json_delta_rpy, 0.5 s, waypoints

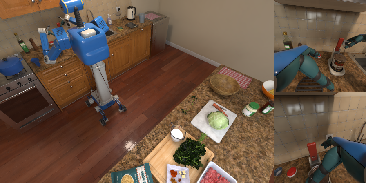R 764 22 283, 39 59 -71, 83 -55 0, 96, tips 15 -19 119, 21 113 120, 4 113 121. L 568 210 279, 24 -67 -71, -94 -34 0, 96, tips 15 12 123, 21 -106 124, 4 -106 125. Base. Camera -1459 521 1099, 51 -44 -74, -65 -76 0

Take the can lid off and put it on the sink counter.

{"right": {"position": {"x": -11.4, "y": -3.3, "z": -91.3}, "rotation": {"roll": -2.5, "pitch": -3.2, "yaw": 1.4}, "thumb": {"thumb_x": 0.1, "thumb_y": -0.2, "thumb_z": -0.1}, "index": {"index_x": -0.1, "index_y": 0.2, "index_z": -0.1}, "middle": {"middle_x": -0.1, "middle_y": 0.7, "middle_z": -0.2}}, "left": {"position": {"x": -0.2, "y": 0.5, "z": -0.4}, "rotation": {"roll": 0.1, "pitch": 0.0, "yaw": 0.0}}, "base": {"forward": 0.0, "left": -0.1, "turn_left": 0.0}}
